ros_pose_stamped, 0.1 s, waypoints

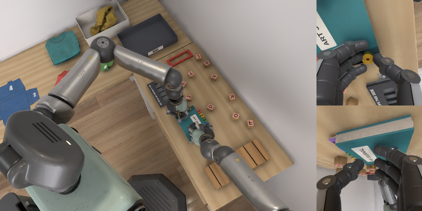R 506 -37 854, 39 55 -74, -82 57 -2, 16, tips 0 -18 145, 23 16 146, 0 16 146, -23 16 147. L 504 89 842, 0 0 -100, -72 70 0, 15, tips 0 15 144, 23 -11 145, 0 -18 147, -23 -10 145. Base. Camera 191 -289 1892, 24 41 -88, 68 -72 -15
right_pose: {position: {x: 0.5059, y: -0.0374, z: 0.8544}, orientation: {x: -0.437, y: 0.824, z: 0.161, w: 0.322}}
right_gripper: {position: 0.0159}
right_thumb: {thumb_x: 0.0000, thumb_y: -0.0178, thumb_z: 0.1449}
right_index: {index_x: 0.0230, index_y: 0.0160, index_z: 0.1465}
right_middle: {middle_x: 0.0000, middle_y: 0.0157, middle_z: 0.1464}
right_ring: {ring_x: -0.0230, ring_y: 0.0160, ring_z: 0.1467}
left_pose: {position: {x: 0.5041, y: 0.0893, z: 0.8415}, orientation: {x: 0.390, y: -0.921, z: -0.002, w: 0.000}}
left_gripper: {position: 0.0153}
left_thumb: {thumb_x: 0.0000, thumb_y: 0.0151, thumb_z: 0.1444}
left_index: {index_x: 0.0230, index_y: -0.0115, index_z: 0.1450}
left_middle: {middle_x: 0.0000, middle_y: -0.0179, middle_z: 0.1468}
left_ring: {ring_x: -0.0230, ring_y: -0.0099, ring_z: 0.1447}
base: {forward: 0.0000, left: 0.0000, turn_left: 0.000}

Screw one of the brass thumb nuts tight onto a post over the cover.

right_pose: {position: {x: 0.5045, y: -0.0384, z: 0.8465}, orientation: {x: -0.437, y: 0.825, z: 0.160, w: 0.321}}
right_gripper: {position: 0.0165}
right_thumb: {thumb_x: 0.0000, thumb_y: -0.0179, thumb_z: 0.1450}
right_index: {index_x: 0.0230, index_y: 0.0248, index_z: 0.1500}
right_middle: {middle_x: 0.0000, middle_y: 0.0158, middle_z: 0.1463}
right_ring: {ring_x: -0.0230, ring_y: 0.0153, ring_z: 0.1459}
left_pose: {position: {x: 0.5057, y: 0.0879, z: 0.8418}, orientation: {x: 0.150, y: -0.989, z: -0.003, w: 0.000}}
left_gripper: {position: 0.0005}
left_thumb: {thumb_x: 0.0000, thumb_y: 0.0092, thumb_z: 0.1423}
left_index: {index_x: 0.0230, index_y: -0.0120, index_z: 0.1450}
left_middle: {middle_x: 0.0000, middle_y: -0.0098, middle_z: 0.1443}
left_ring: {ring_x: -0.0230, ring_y: -0.0098, ring_z: 0.1441}
base: {forward: -0.0008, left: 0.0001, turn_left: 0.000}
